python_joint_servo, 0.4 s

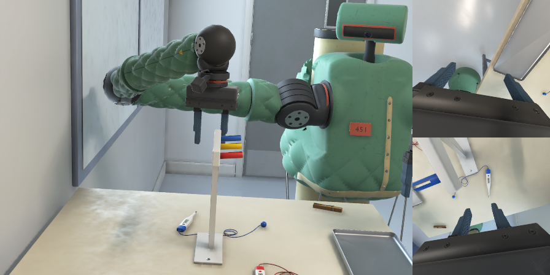R joints 145 84 -123 114 103 -108 45, 572 -579 198, 0 -1 -100, -27 -96 0, 46. L joints 98 18 -84 97 99 -97 81, 715 -116 128, 0 0 -100, 0 -100 0, 110. Torso joints 444. Camera 1755 -747 497, -96 13 -24, 12 99 5
right.servo_j([2.533, 1.472, -2.149, 1.985, 1.793, -1.879, 0.789])
right.gripper.move(0.046)
left.servo_j([1.716, 0.307, -1.469, 1.699, 1.723, -1.693, 1.408])
left.gripper.move(0.110)
torso.move(0.444)

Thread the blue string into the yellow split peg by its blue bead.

right.servo_j([2.454, 1.434, -2.156, 2.079, 1.805, -1.768, 1.218])
right.gripper.move(0.032)
